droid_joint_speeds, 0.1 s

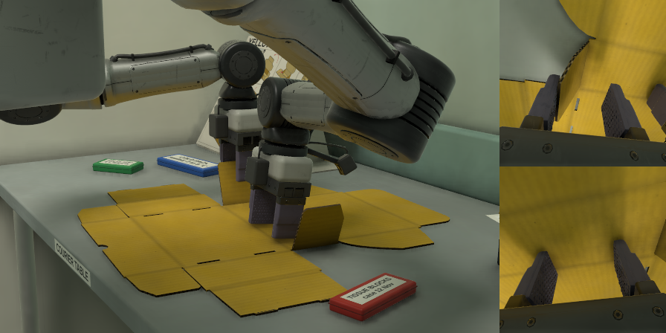R joints 61 2 -81 65 68 -85 84, 523 63 17, -12 5 -99, -37 -93 0, 66. L joints 51 26 -52 77 52 -97 15, 598 202 61, 0 0 -100, -37 -93 0, 50. Torso joints 358. Base. Camera -244 -599 336, 72 66 -23, 68 -73 0

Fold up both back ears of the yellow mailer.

[-0.01, 0.00, 0.01, -0.01, 0.00, 0.02, -0.02, 0.72, 0.00, 0.01, 0.00, 0.01, 0.00, 0.00, 0.00, 0.89, 0.000, 0.000, 0.000, 0.00]
